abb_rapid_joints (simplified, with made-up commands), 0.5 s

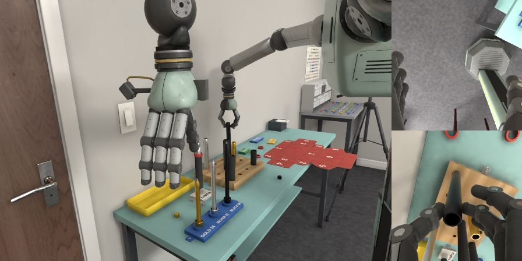R joints 94 61 -123 69 -63 12 -86, 524 -557 185, 0 0 -100, -99 -11 0, 18, tips 0 -23 146, 23 27 147, 0 12 145, -23 27 147. L joints 146 73 -142 121 -85 12 -138, 407 419 368, 0 0 -100, 0 -100 0, 126, tips 0 76 145, 23 -74 147, 0 -74 147, -23 -74 147. Torso joints 934. Base. Camera 241 795 524, 32 -91 -26, -95 -32 -4
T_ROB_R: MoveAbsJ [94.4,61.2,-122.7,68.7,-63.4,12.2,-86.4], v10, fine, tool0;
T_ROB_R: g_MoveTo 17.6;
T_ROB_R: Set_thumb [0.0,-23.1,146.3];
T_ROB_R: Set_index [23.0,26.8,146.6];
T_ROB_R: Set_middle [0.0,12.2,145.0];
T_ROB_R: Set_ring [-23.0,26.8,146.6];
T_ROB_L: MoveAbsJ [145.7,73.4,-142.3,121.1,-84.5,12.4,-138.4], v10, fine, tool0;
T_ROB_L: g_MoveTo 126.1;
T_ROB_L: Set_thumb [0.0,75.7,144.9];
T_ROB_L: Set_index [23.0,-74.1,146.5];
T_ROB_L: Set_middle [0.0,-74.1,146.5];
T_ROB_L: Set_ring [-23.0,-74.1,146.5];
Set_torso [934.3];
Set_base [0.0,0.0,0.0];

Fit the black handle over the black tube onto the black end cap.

T_ROB_R: MoveAbsJ [95.8,61.5,-122.7,69.3,-64.8,12.2,-87.5], v20, fine, tool0;
T_ROB_R: g_MoveTo 2.6;
T_ROB_R: Set_thumb [0.0,-0.5,136.4];
T_ROB_R: Set_index [23.0,27.5,146.7];
T_ROB_R: Set_middle [0.0,-6.2,136.2];
T_ROB_R: Set_ring [-23.0,27.5,146.7];
T_ROB_L: MoveAbsJ [145.7,73.5,-142.3,121.2,-84.6,12.3,-138.5], v10, fine, tool0;
Set_base [0.0,0.1,0.0];
